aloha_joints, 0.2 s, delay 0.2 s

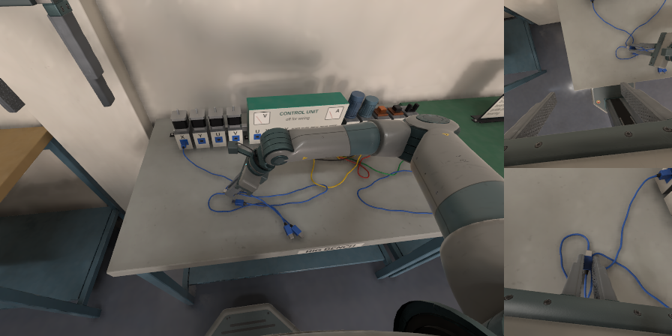R joints 75 33 -91 123 -118 61 24, 517 14 45, 19 47 -86, 93 -36 1, 17. L joints 141 48 -107 113 128 -98 62, 456 257 423, 0 0 -100, 0 -100 0, 128. Torso joints 728. Base. Camera 133 -9 591, 65 -8 -75, -12 -99 0
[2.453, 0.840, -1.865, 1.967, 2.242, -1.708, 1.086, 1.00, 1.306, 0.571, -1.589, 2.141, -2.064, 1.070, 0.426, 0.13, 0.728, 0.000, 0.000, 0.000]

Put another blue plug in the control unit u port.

[2.452, 0.839, -1.865, 1.966, 2.242, -1.708, 1.086, 1.00, 1.380, 0.597, -1.511, 2.129, -2.071, 1.206, 0.721, 0.00, 0.729, 0.000, 0.000, 0.001]
